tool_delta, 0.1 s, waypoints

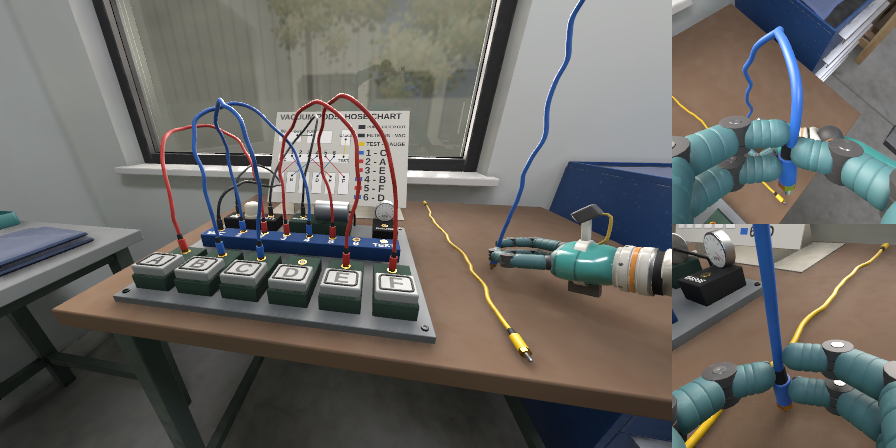R 302 211 371, -49 29 82, 87 7 49, 5, tips 0 -14 130, 12 7 132, -12 10 132. L 235 -211 289, 65 72 25, 49 -15 -86, 2, tips 0 12 130, 12 -5 131, -12 -8 130. Base. Head 0 23. Camera 251, 0 39 92, 100 0 0

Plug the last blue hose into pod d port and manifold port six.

R500500500500500500499t500500499i500493499m500502499 L500499500500500500498t500488492i500509494m500508495 B501500500
